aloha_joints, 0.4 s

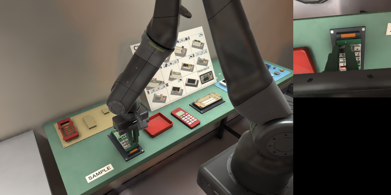R joints -46 40 108 0 32 -135, 377 233 48, 0 0 -100, -3 100 0, 11. Torso joints 462. Base. Camera -87 442 594, 70 -41 -58, -53 -85 -4
[-0.801, 0.701, 1.885, -0.004, 0.553, -2.365, 0.10, 0.462, 0.000, 0.000, 0.000]

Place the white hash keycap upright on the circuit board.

[-0.797, 0.700, 1.885, -0.004, 0.555, -2.368, 0.16, 0.462, 0.000, 0.000, 0.000]
